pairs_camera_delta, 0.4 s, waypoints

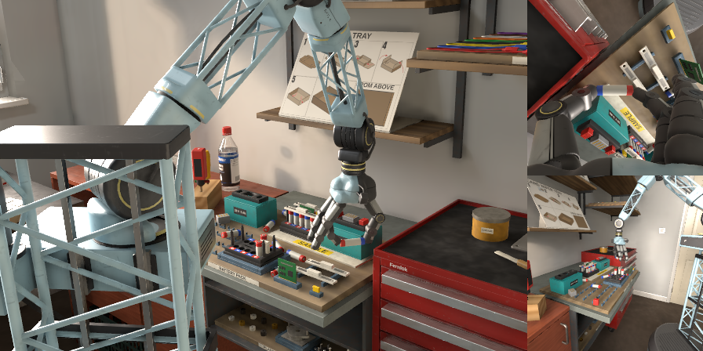R 230 159 1596, 3 95 30, -100 5 -8, 59, tips 0 -42 175, 30 102 174, 0 40 178, -30 101 174. Base. Camera 1633, -4 -95 -31

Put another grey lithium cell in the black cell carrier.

position x=-24 y=-3 z=-13 rotation rx=+2.3 ry=+29.3 rz=+9.6 grip=-15 thumb thumb_x=+0 thumb_y=+19 thumb_z=-4 index index_x=+0 index_y=-2 index_z=+1 middle middle_x=+0 middle_y=-28 middle_z=-7 ring ring_x=+0 ring_y=-4 ring_z=+2
